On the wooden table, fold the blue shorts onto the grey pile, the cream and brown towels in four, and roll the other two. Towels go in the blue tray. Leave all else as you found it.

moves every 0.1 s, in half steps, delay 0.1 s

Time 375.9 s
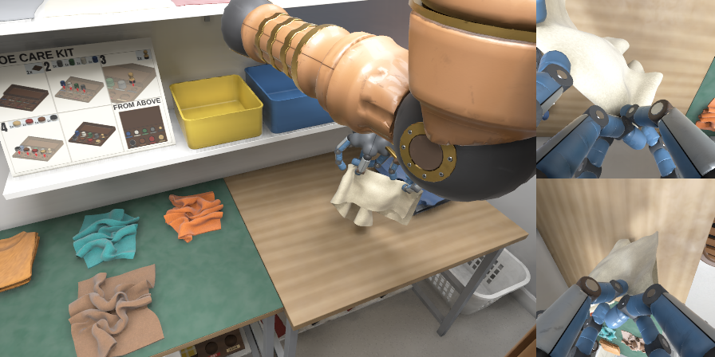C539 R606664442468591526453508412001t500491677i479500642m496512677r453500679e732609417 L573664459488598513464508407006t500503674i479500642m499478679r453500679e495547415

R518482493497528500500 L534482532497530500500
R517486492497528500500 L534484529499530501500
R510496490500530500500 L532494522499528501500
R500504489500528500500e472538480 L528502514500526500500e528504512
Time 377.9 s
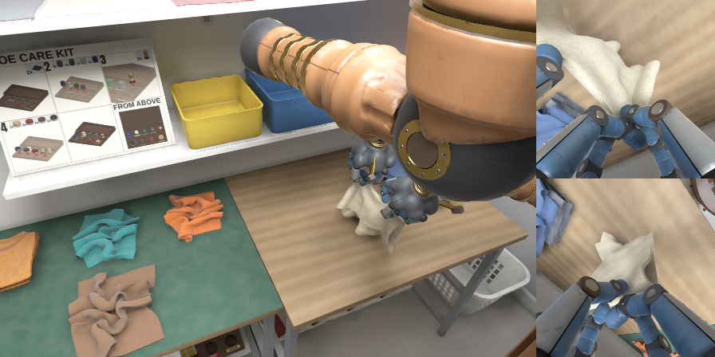C539 R596684431493591540408509462001t500491677i479500642m498512677r453500679e703638402 L580685467500599517413508451006t500503674i479500642m497478679r453500679e501559417

R462544481 L462542484
R463544483501500499500 L462540484
R462544484 L462542484501500499500
R462542484500498497500 L462544484503500497500
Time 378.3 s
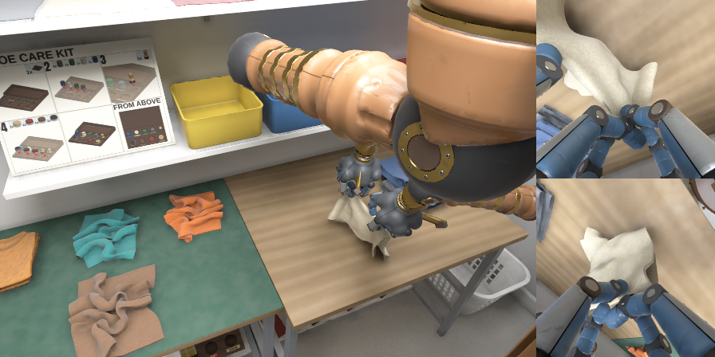C539 R587694428494591541408511462001t500491677i479500642m498512677r453500679e695643400 L572695464501599517413510451006t500503674i479500642m497478679r453500679e496565413

R462542481 L462542484e479524481
R462544484e462518475 L463542485500500497500e483522483
R461546483 L461544485e479536476
R459548481 L461546483e469556460
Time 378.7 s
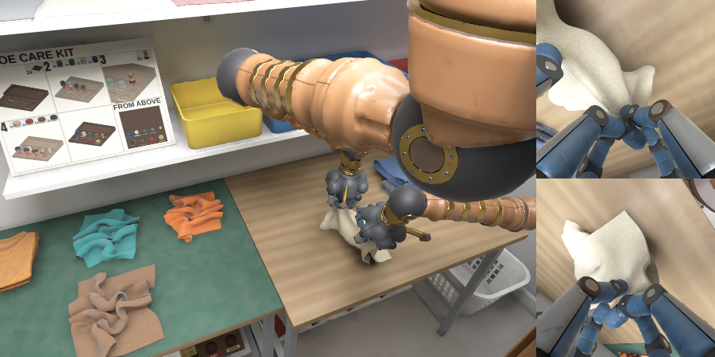C539 R579704425495591541408512462001t500491677i479500642m498512677r453500679e686647396 L564705461503598518414512451006t500503674i479500642m497478679r453500679e490570409

R458550480 L458548483e472554460
R459550481 L458548483
R465546484499500504500 L463544485501500504500e490540476
R470538487498500507500 L470538487498498507500e495546474
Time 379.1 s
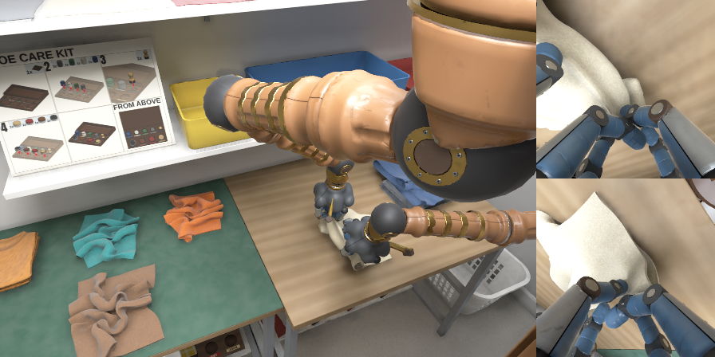C539 R570716421496591541408513462001t500491677i479500642m498512677r453500679e677650390 L554716457504598518414512451006t500503674i479500642m497478679r453500679e485580401

R485522493 L485522493e499532484
R497508497500498503500 L497506497500500503500e503510497
R501500499 L501500499
hold
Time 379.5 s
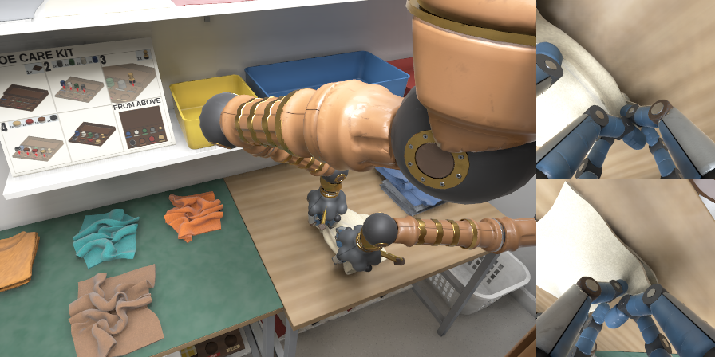C539 R565721419493591541408510462001t500491677i479500642m498512677r453500679e674651387 L550721456501599517413509451006t500503674i479500642m498478679r453500679e483586397

hold
Lt500510500m502493500r488500501
hold
Lt500510500m502493500r488500501
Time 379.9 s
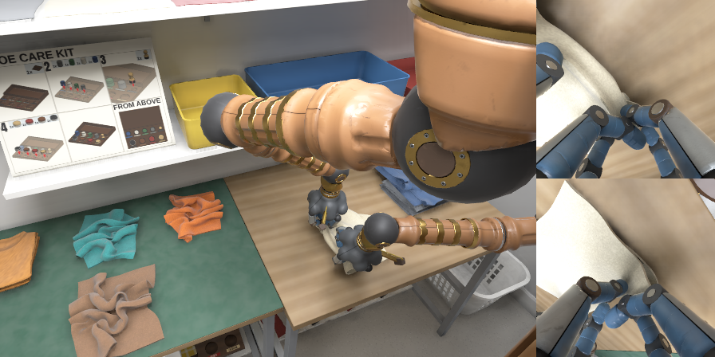C539 R566721420492591540408509462001t500491677i479500642m498512677r453500679e675651388 L550721456500599517413509451008t500505674i479500642m498477679r451500679e483587397

Lt500515504r488500500
Lt500517505r489500499
Lr489500499
hold
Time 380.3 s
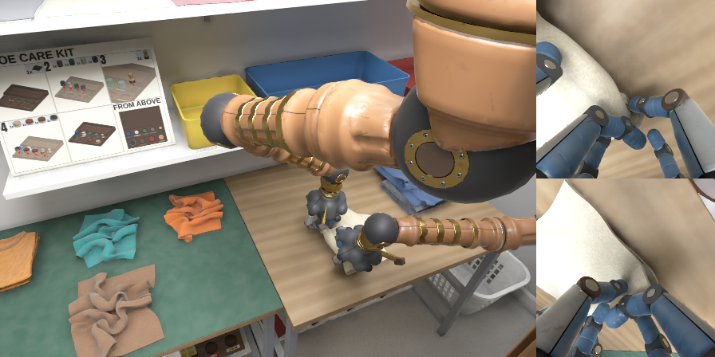C539 R565721419492591540408509462001t500491677i479500642m498512677r453500679e675651388 L550721456500599517413509451032t500523677i479500642m500472679r435500680e483587397

hold
hold
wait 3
L504500499
hold
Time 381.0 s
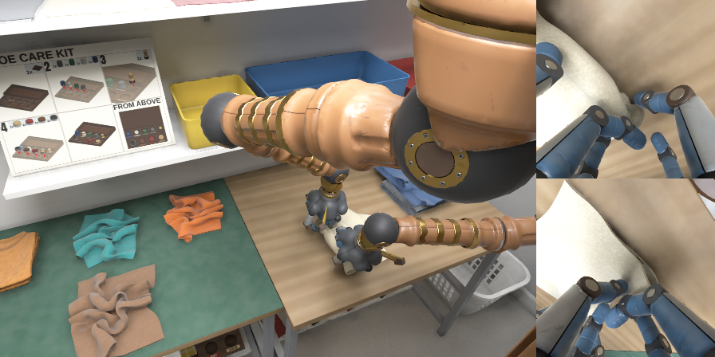C539 R566721419492591540408509462001t500491677i479500642m498512677r453500679e675651388 L550721456500599517413509451038t500530679i479500642m500472679r428500679e483586397

hold
hold
Rt500491500m502507501r488500501
hold
Rt500491500r488500501
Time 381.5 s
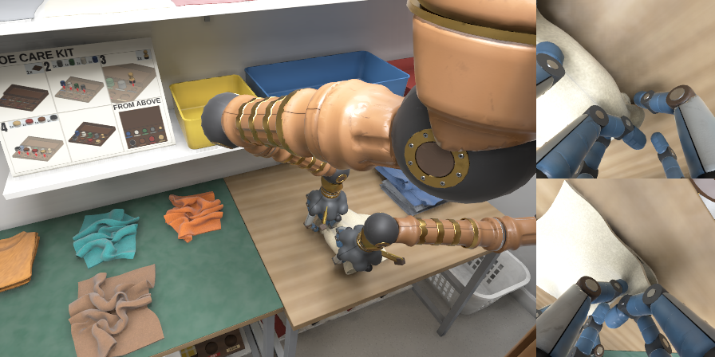C539 R566721419492591540408509462003t500490677i479500642m498512677r451500679e675651388 L550721456500599517413509451038t500530679i479500642m500472679r428500679e484587397

Rt500487501m501507500r489500499
Rt500488502m501507500r489500499
Rm501507500r489500499
Rt500496501m500509502
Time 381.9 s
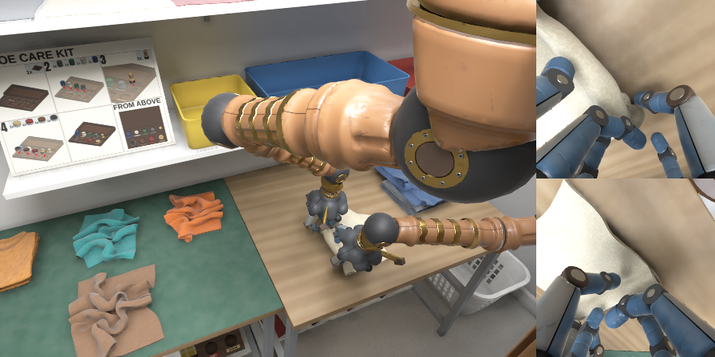C539 R566721419492591540408509462027t500474678i479500642m500521678r435500679e675651388 L550721456500599517413509451038t500530679i479500642m500472679r428500679e484587397

Rm500506501
hold
Rr499500500
Rm500501500
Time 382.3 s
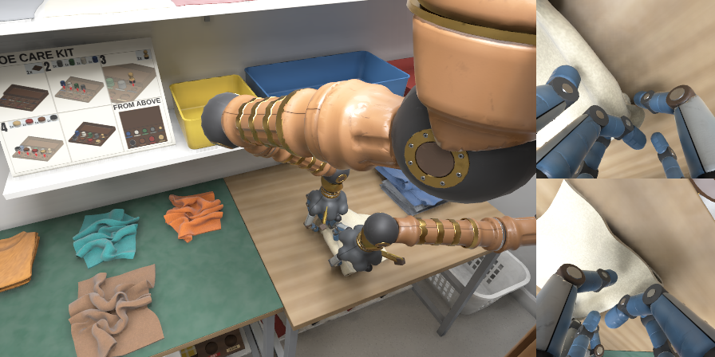C539 R565721419492591540408509462039t500470679i479500642m500529679r428500679e675651388 L550721456500599517413509451038t500530679i479500642m500472679r428500679e484587397

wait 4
R503500497
hold
hold
hold
R501476499 L497476497
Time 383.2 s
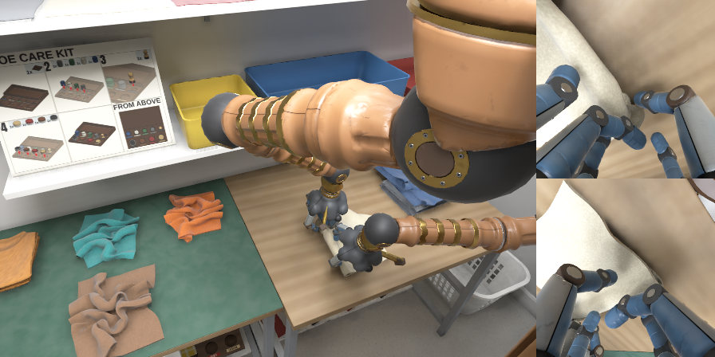C539 R566721419492591540408509462040t500470679i479500642m500530679r428500679e675651388 L550721456500599517413509451038t500530679i479500642m500472679r428500679e484587397

R501454499 L492450494
R501448499 L489442494
R503454500 L489446491
R513472504494502500500e507500499 L476456478499504501500e473460493
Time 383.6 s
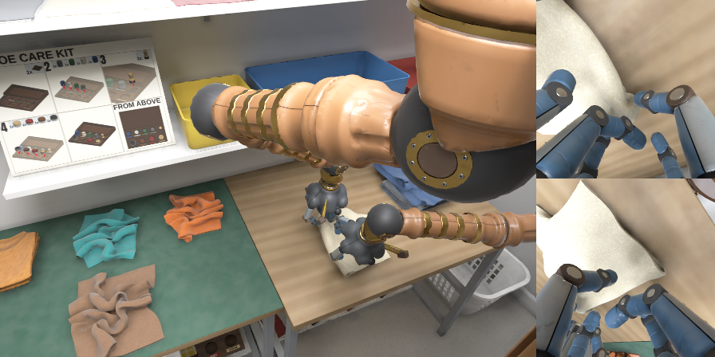C539 R566712419492591540408509462040t500470679i479500642m500530679r428500679e675651389 L548711455500598517413509451039t500530679i479500642m500471679r428500679e479581396

R524490510490502501500e517496500 L467468460499508504500e466460485
R530498513489502500500 L460472453500508506500e464468477
R530498513489502500500 L458474451499508504500e462464475
R530498513489502500500 L457474450499508504500
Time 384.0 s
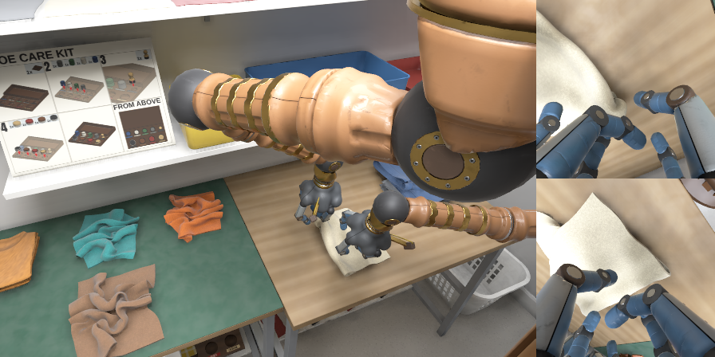C539 R571710422492594534408506462040t500470679i479500642m500530679r428500679e679650390 L540704447498598517411506456039t500530679i479500642m500471679r428500679e471573392

R528500512489502500500 L458472451499506504500
R530500513489502500500 L460474450497508506500
R530498513489502500500 L461474451497508506500e465482461
R530498513489504500500 L460472453499508504500e460494447
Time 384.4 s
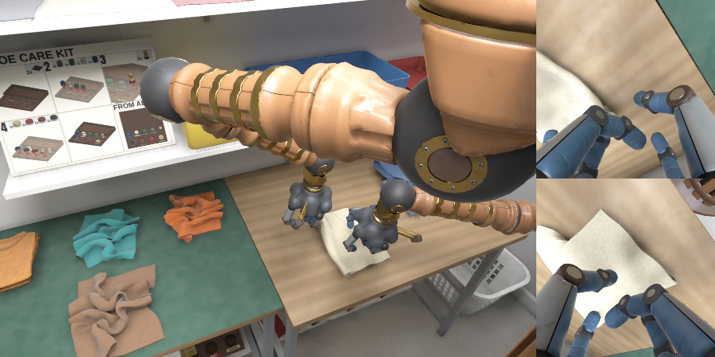C539 R577710424493596526407503463040t500470679i479500642m500530679r428500679e685648393 L531698436496599517408503461039t500530679i479500642m500471679r428500679e463565385

R530500513489502500500 L458474451499508504500e462486450
R531506512 L460478444e468478456
R534514512497500500500 L461482440e469476454
R538518513 L461484437e467474449
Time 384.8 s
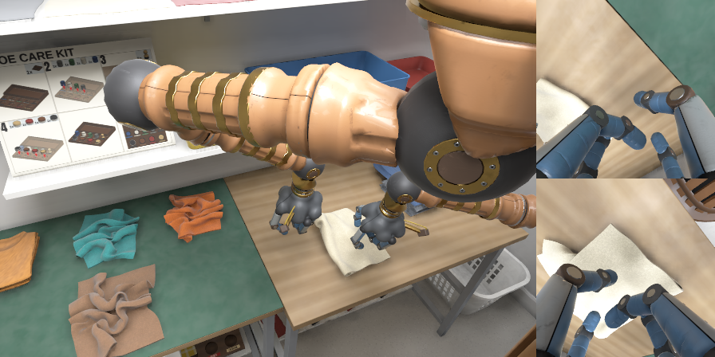C539 R583711427493598520407501464040t500470679i479500642m500530679r428500679e690646394 L521693424495599516406501465039t500530679i479500642m500471679r428500679e454562373

R538518510 L463484436e465490433
R537518512 L463486436e463508413
R532514510 L465486442
R521508505 L479490464
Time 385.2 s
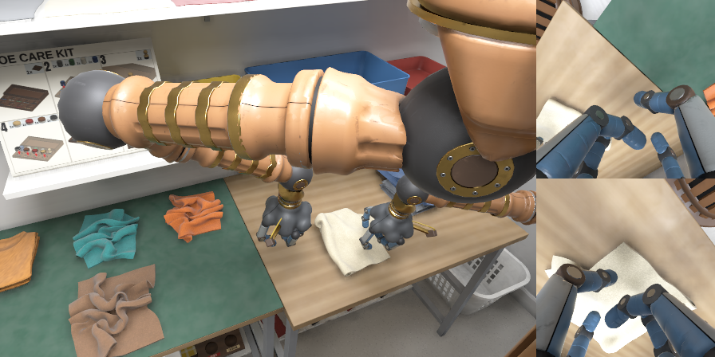C539 R591715431493598520407501464040t500470679i479500642m500530679r428500679e698643396 L513690410495599516406501465039t500530679i479500642m500471679r428500679e445560356

L494496489
hold
hold
hold
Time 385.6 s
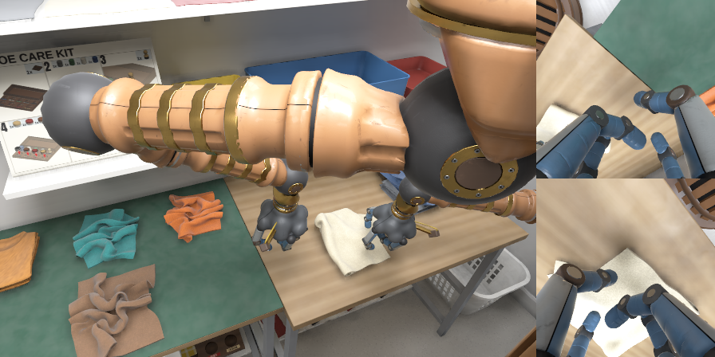C539 R593716431493598519407500464040t500470679i479500642m500530679r428500679e700642396 L511689407495599516406501465039t500530679i479500642m500471679r428500679e443558351

hold
R504516493507502504500
R507532487514502509500
R509536483517500512500
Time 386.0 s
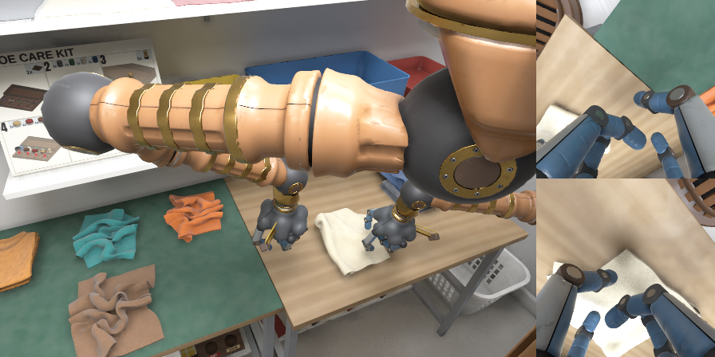C539 R593719430491597523406500465040t500470679i479500642m500530679r428500679e701642396 L510689407495599516406501465039t500530679i479500642m500471679r428500679e443558351

R507534485514500511500e526492489
R506520489507500507500e513498490
R501506496e504500496
hold
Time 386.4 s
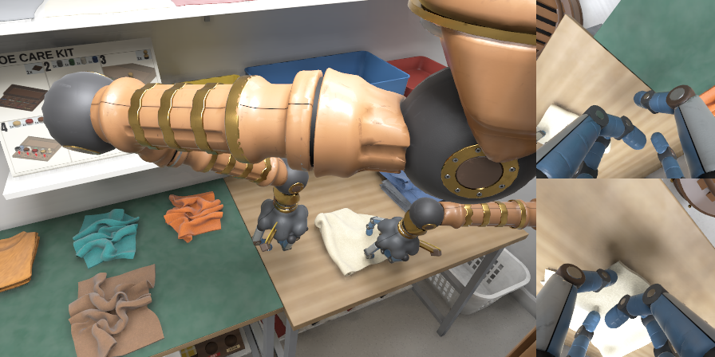C539 R594724428485594531406497465040t500470679i479500642m500530679r428500679e706640395 L511689407495599516406501465039t500530679i479500642m500471679r428500679e443558351

hold
R501500499
R503502497
hold
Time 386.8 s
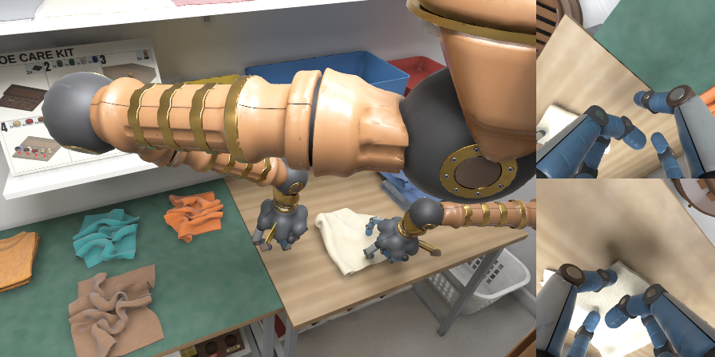C539 R594725428485594531406497465040t500470679i479500642m500530679r428500679e706640394 L511689407495599516406501465039t500530679i479500642m500471679r428500679e443558352

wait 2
R501500499
R501502499
R501502499
hold
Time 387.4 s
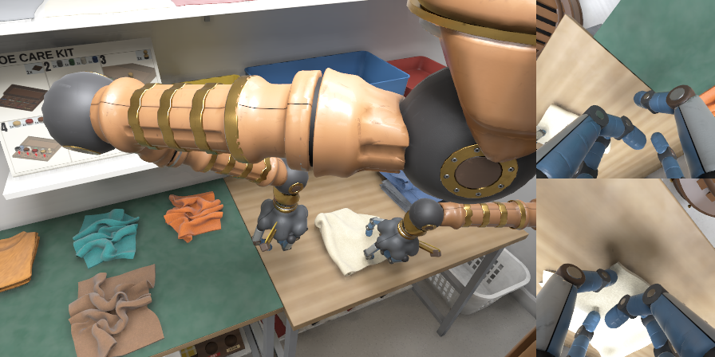C539 R594725428485594531406497465040t500470679i479500642m500530679r428500679e706640394 L511689407495599516406501465039t500530679i479500642m500471679r428500679e443558351

hold
R501502499
hold
hold
R503500500
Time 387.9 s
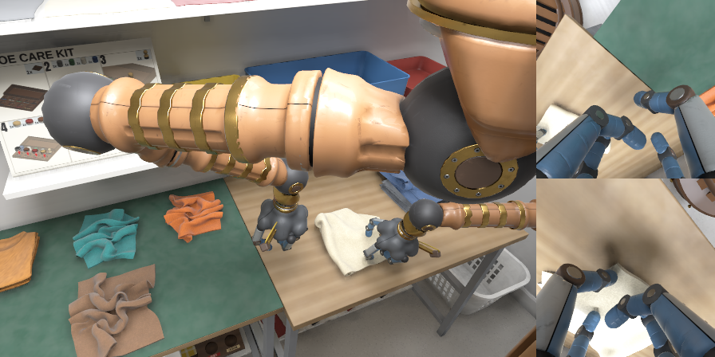C539 R594726428485594531406497465039t500471679i479500642m500530679r428500679e706640394 L511689407495599516406501465039t500530679i479500642m500471679r428500679e443558351

hold
hold
R501502499
R501504499
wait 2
Rt500507500m500493500
hold
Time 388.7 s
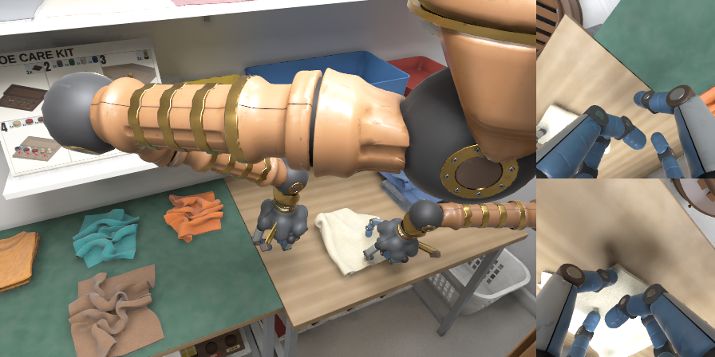C539 R594726428485594531406497465039t500471679i479500642m500530679r428500679e706640395 L511689407495599516406501465039t500530679i479500642m500471679r428500679e443558352

hold
hold
hold
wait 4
Rt500514497m501491498
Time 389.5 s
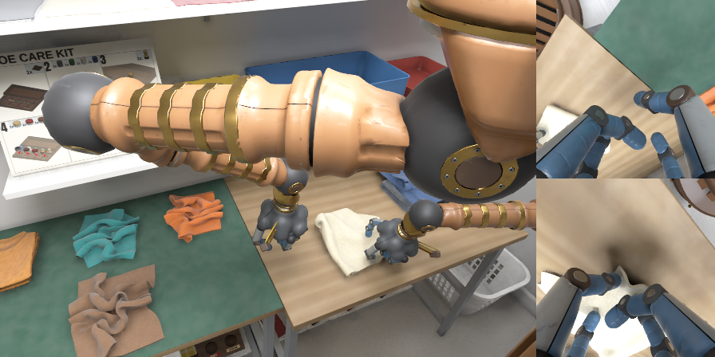C539 R594726428485594531406497465026t500478679i479500642m499523679r428500679e706640395 L511689407495599516406501465039t500530679i479500642m500471679r428500679e443558352

Rm501489497
Rt500515495m501489496
Rt500518492m501488495
Rt500515493m500488494
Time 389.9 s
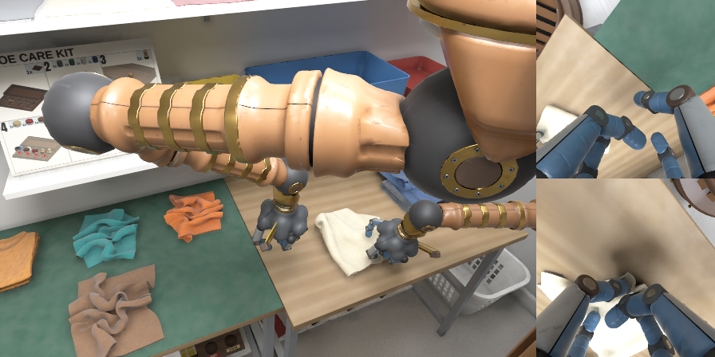C539 R594726428485594531406497465004t500491676i479500642m500515677r428500679e706640394 L511689407495599516406501465039t500530679i479500642m500471679r428500679e443558351

Rt500513493
hold
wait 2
R493478496504500490500
R483456491507500482500
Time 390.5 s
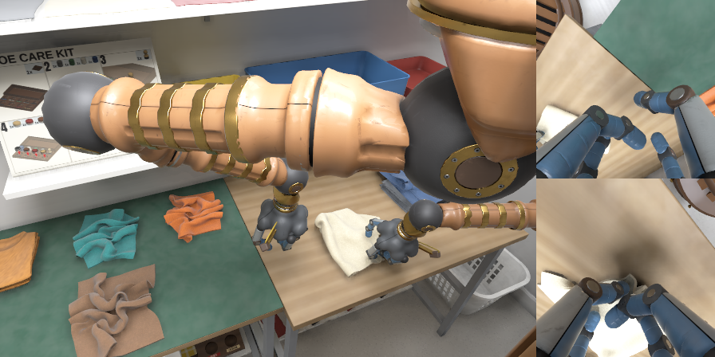C539 R594726428487594531406498465003t500494676i479500642m500516678r428500679e706640394 L511689407495599516406501465039t500530679i479500642m500471679r428500679e443558351

R480448488509500480500e442526492
R480448488509500480500e439526487
R476452487506500486500
R473460484
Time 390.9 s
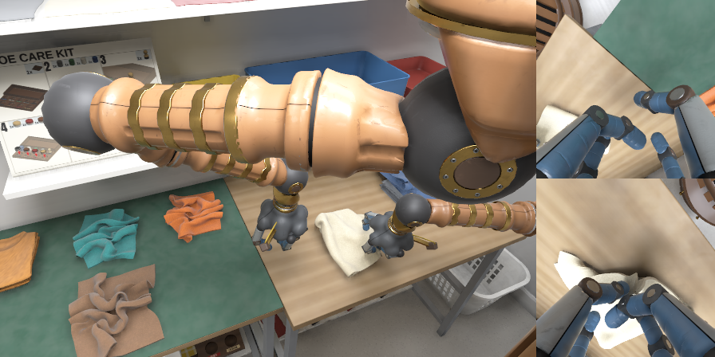C539 R589714426499593536407513465003t500494676i479500642m500516678r428500679e695645393 L510689407495599516406501465039t500530679i479500642m500471679r428500679e443558352

R473462484
R472462486
R472462486
R473464487e462514478
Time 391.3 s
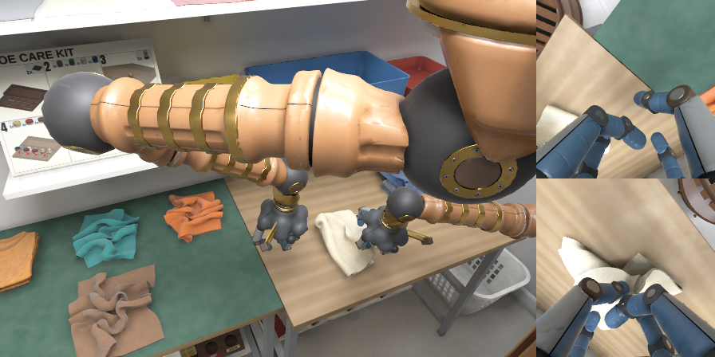C539 R583706423500593536407514465003t500494676i479500642m500516678r428500679e687648391 L511689407495599516406501465039t500530679i479500642m500471679r428500679e443558352

R485478493
hold
R503500497
hold
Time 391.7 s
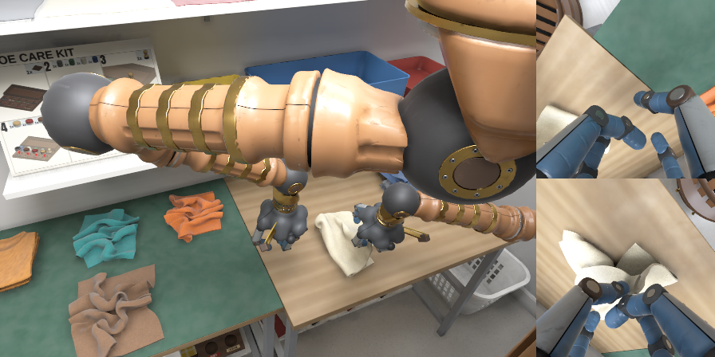C539 R579702422501593537407514465003t500494676i479500642m500516678r428500679e682650389 L510689407495599516406501465039t500530679i479500642m500471679r428500679e443558352

hold
hold
R501498499
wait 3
R487490493 L479496493503500497500e489496466
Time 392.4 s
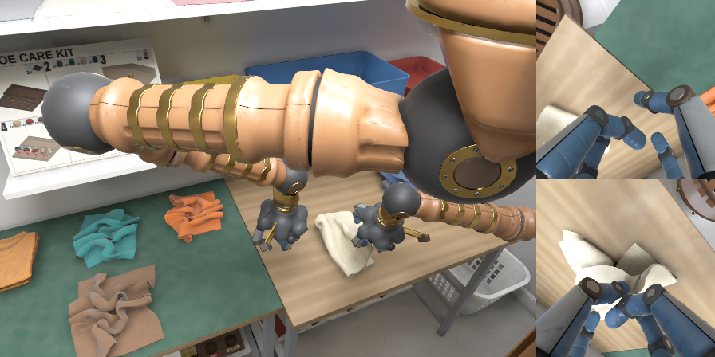C539 R579702421500593537407514465003t500494676i479500642m500516678r428500679e682650389 L510689407495599516406501465039t500530679i479500642m500471679r428500679e443558352

R472482486 L453494487503500494500e477498422
R465480481 L444494482503500492500e478490418
R463480480 L446494482504500490500e484478432
R466480483 L448492484503500492500e485486425
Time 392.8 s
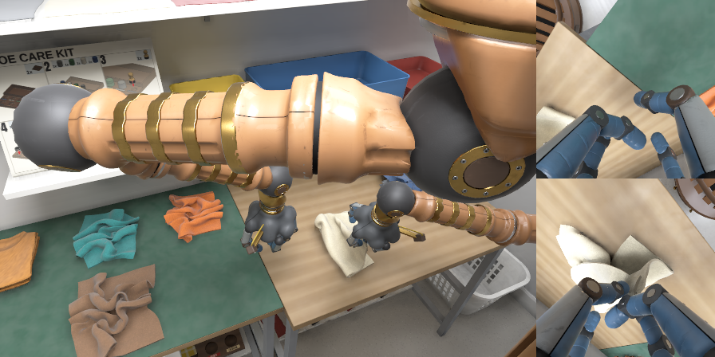C539 R574699419500593536407514465003t500494676i479500642m500516678r428500679e676652385 L502688405498598518406505465039t500530679i479500642m500471679r428500679e440557339

R470480484 L449492485503500492500e488488425
R470480484 L448492487504500493500e492486435
R468482484501500499500 L446492485504500493500e495490432
R461494483504500493500 L446496482e498496438
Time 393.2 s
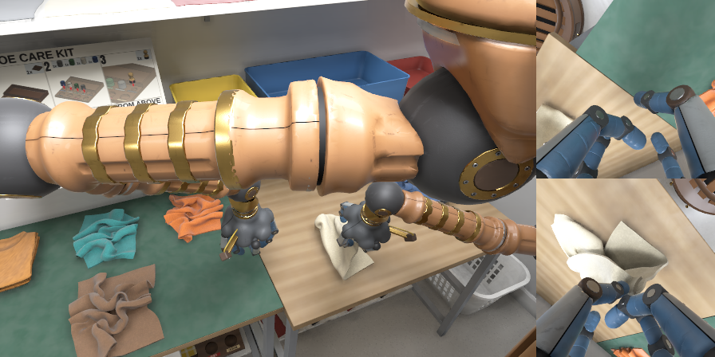C539 R566695415501593536407514465003t500494676i479500642m500516678r428500679e667654377 L490687402505598520407512465039t500530679i479500642m500471679r428500679e437553323

R455506480507500487500 L444498477e501502441
R452514477507500485500 L441498474e502502442
R451514478507500485500e402488397 L439498475e505510439
R451514478509500483500e406478415 L441498477e505500453
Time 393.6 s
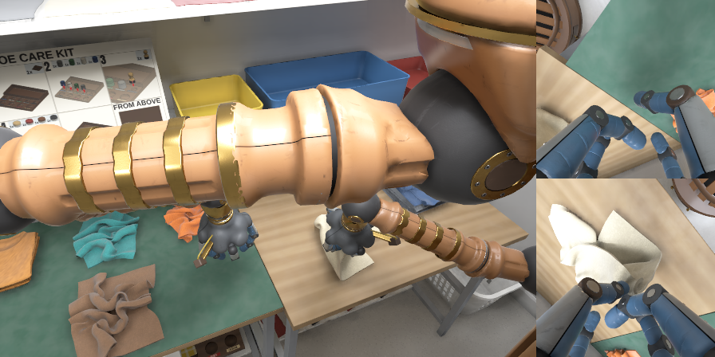C539 R556696412509592538409523465003t500494676i479500642m500516678r428500679e649655357 L477687397507598521407514465039t500530679i479500642m500471679r428500679e437553309

R452516480510500485500 L445498478e502484473
R456522484509500486500 L461498485e502490479
R462530487509500486500e428470455 L479498490e503506480
R463536485507498487500e434470464 L489498494e505514479
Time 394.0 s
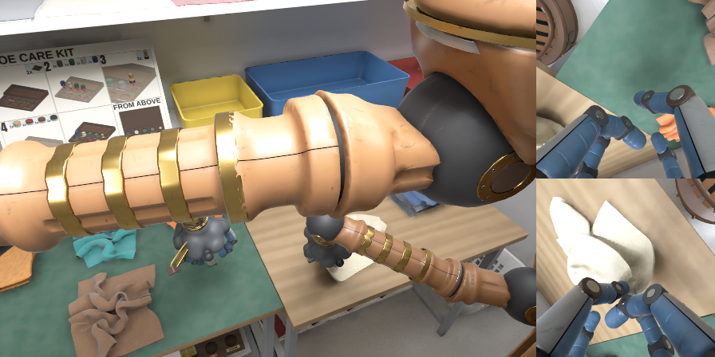C539 R546700407521588543413536467003t500494676i479500642m499516678r428500679e629650342 L465687393507597521407514465039t500530679i479500642m500471679r428500679e438552300

R465536484507498487500 L489498494e505516479
R465536484507498487500 L490498493e503508486
R466534485506500489500e435464485 L490498493
R479522490504500493500e455472488
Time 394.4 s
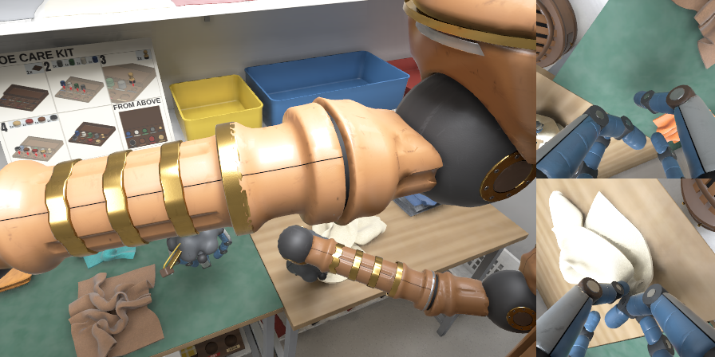C539 R538708404530583547418547469003t500494676i479500642m499516678r428500679e615643336 L462687391507597521407514465039t500530679i479500642m500471679r428500679e439554296

L501498499
hold
R504498501500498503500
R503498500
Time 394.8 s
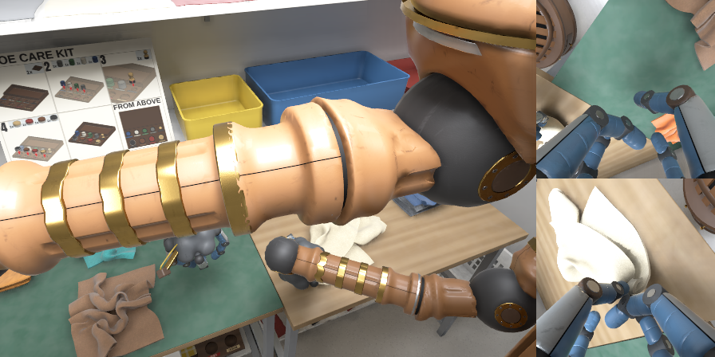C539 R535711403533581548419551470003t500494676i479500642m499516678r428500679e610640335 L460687391507598521407514465039t500530679i479500642m500471679r428500679e439554296

hold
hold
Rt500488502m501507500
hold
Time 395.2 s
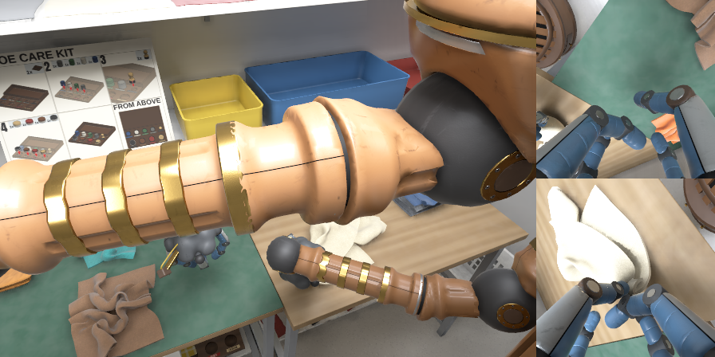C539 R535711403532581548419550469003t500494676i479500642m499516678r428500679e610640335 L460687391507598521407514465039t500530679i479500642m500471679r428500679e439554296

Rt500488503
Rm500507500
Rm500507500
Rm500507500
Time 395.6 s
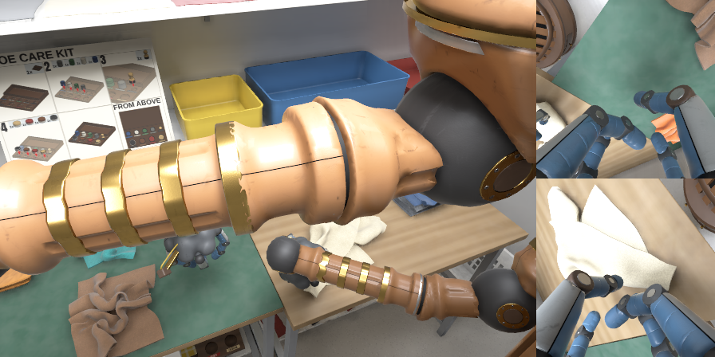C539 R535711403532581548419550469022t500481679i479500642m500523677r428500679e610640335 L461687391507598521407514465039t500530679i479500642m500471679r428500679e439554296

Rm500508501
Rm500509501
Rm500510501
Rm500510501
